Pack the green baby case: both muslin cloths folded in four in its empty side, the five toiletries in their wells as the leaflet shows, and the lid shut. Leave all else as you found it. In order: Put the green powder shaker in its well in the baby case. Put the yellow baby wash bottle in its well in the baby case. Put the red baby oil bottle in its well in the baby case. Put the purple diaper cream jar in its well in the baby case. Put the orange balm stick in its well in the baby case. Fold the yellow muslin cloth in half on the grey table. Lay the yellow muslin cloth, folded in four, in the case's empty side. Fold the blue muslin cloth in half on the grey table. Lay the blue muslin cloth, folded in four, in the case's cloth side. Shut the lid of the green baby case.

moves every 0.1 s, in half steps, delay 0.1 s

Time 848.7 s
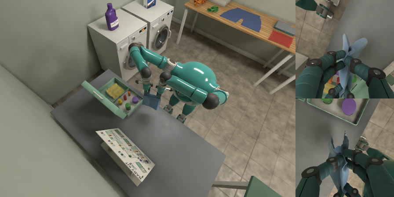C560 R505732400507600500524498597000t500490645i512505647m488505647e479687471 L528732395494600503476502403000t500507646i512494647m488495647e593671349

hold
hold
hold
B501498497
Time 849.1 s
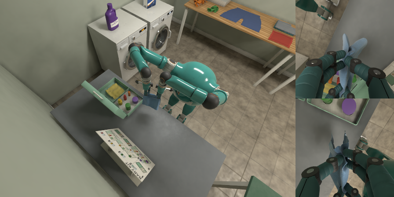C560 R505732400507600500524499597000t500490645i512505647m488505647e479687471 L528732395494600503476502403000t500507646i512494647m488495647e593671349

B503493493
B505488487
B506483482
B507479477
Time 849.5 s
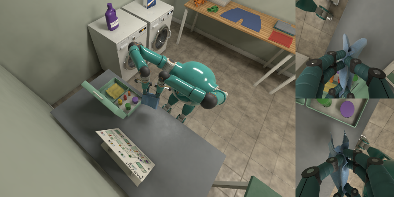C560 R499732405507600500528498596000t500490645i512505647m488505647e475687477 L522732399494600504472502404000t500507646i512494647m488495647e585671351

B509475472
B511471468
B512468465
B512466462
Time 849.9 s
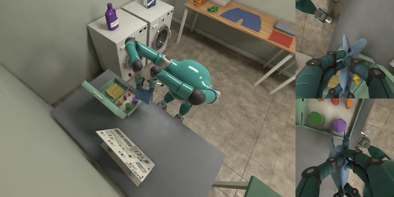C560 R484732420507600499537499593000t500490645i512505647m488505647e467687494 L506732412494600504463502407000t500507646i512494647m488495647e564671358

B512464460
B513463459
B513462459
B513462459
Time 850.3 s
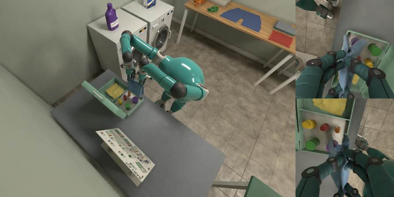C560 R467732442507600498548499588000t500490645i512505647m488505647e459687517 L487732431495600505452502412000t500507646i512494647m488495647e539671371

B513463460
B512466462
B511469465
B510471468
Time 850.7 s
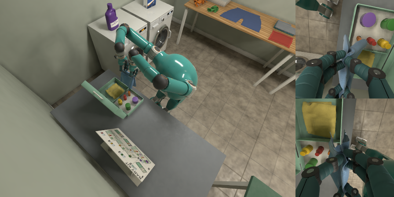C560 R453732465507600497558499582000t500490645i512505647m488505647e454687540 L472732451495600505442502418000t500507646i512494647m488495647e516671385

B509474472
B508478476
B507483481
B505488487
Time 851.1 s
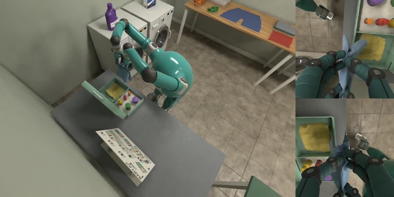C560 R446732479506600497563499578000t500490645i512505647m488505647e452687555 L464732464496600506437502422000t500507646i512494647m488495647e502671396

B503493492
hold
hold
hold
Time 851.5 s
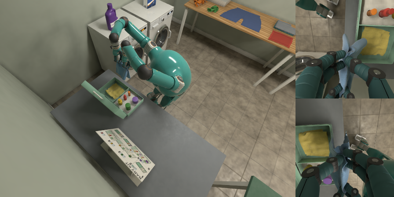C560 R444732483506600497565499576000t500490645i512505647m488505647e451687558 L462732468496600506435502424000t500507646i512494647m488495647e500671398

L500500500
hold
hold
hold
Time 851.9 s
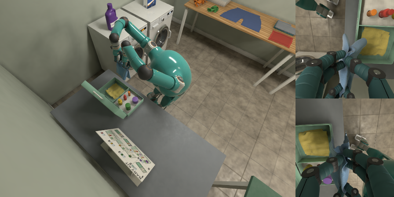C560 R444732483506600497564498576000t500490645i512505647m488505647e451687557 L462732468496600506435502424000t500507646i512494647m488495647e500671398

hold
hold
hold
hold
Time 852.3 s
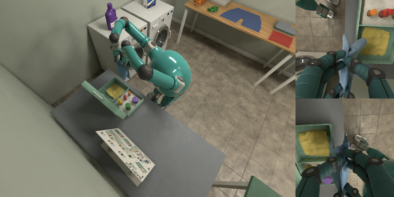C560 R444732483506600497564498576000t500490645i512505647m488505647e451687557 L462732468496600506435502424000t500507646i512494647m488495647e500671398

hold
hold
R501502502 L500502500
R504518505503500496500 L504518505503500496500
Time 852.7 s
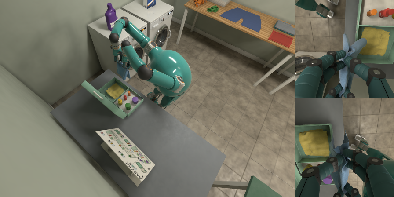C560 R444732483506600497564499576000t500490645i512505647m488505647e452687558 L462732467496600506435502424000t500507646i512494647m488495647e500671398

R509536509508500494500 L509536509508500494500
R510552513511498490500 L513554514511498490500
R514564516513498490500 L514564516513498490500
R511572515513498490500 L513572514513498490500
